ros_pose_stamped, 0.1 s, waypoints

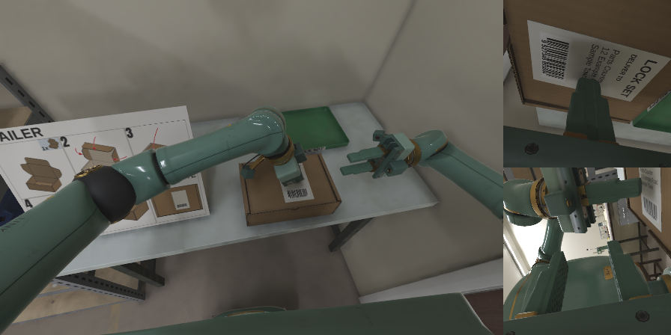R 414 -264 173, -12 99 -2, 0 -2 -100, 40. L 436 -157 103, 3 -47 -88, 100 6 0, 0. Base. Camera 133 -7 581, 58 -6 -81, -10 -100 0
right_pose: {position: {x: 0.4138, y: -0.2641, z: 0.1729}, orientation: {x: -0.711, y: -0.044, z: 0.043, w: 0.700}}
right_gripper: {position: 0.0400}
left_pose: {position: {x: 0.4361, y: -0.1572, z: 0.1032}, orientation: {x: 0.666, y: 0.706, z: -0.164, w: 0.177}}
left_gripper: {position: 0.0000}
base: {forward: 0.0000, left: 0.0000, turn_left: 0.000}

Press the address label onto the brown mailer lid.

right_pose: {position: {x: 0.4138, y: -0.2643, z: 0.1729}, orientation: {x: -0.716, y: -0.045, z: 0.042, w: 0.695}}
left_pose: {position: {x: 0.4362, y: -0.1568, z: 0.0942}, orientation: {x: 0.665, y: 0.707, z: -0.164, w: 0.177}}
left_gripper: {position: 0.0003}
base: {forward: -0.0002, left: -0.0001, turn_left: 0.000}
